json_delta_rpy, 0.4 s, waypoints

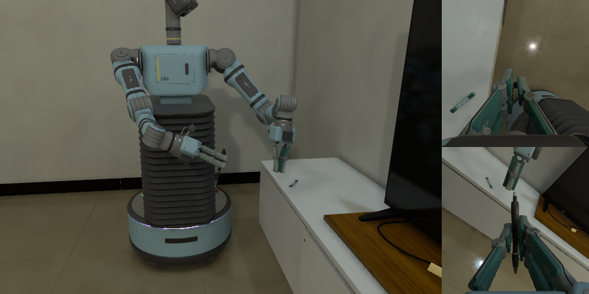R 487 137 598, -6 90 -43, 80 30 52, 9. L 415 359 542, 19 -14 -97, 22 -96 18, 6. Camera 1545 0 963, -95 12 -28, 13 99 0

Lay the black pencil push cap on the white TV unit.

{"right": {"position": {"x": 0.3, "y": 0.2, "z": 0.5}, "rotation": {"roll": 0.1, "pitch": 0.2, "yaw": 0.0}, "grip": 0.00}, "left": {"position": {"x": -8.1, "y": 78.5, "z": -58.0}, "rotation": {"roll": 7.6, "pitch": 10.1, "yaw": -0.3}, "grip": 0.00}}
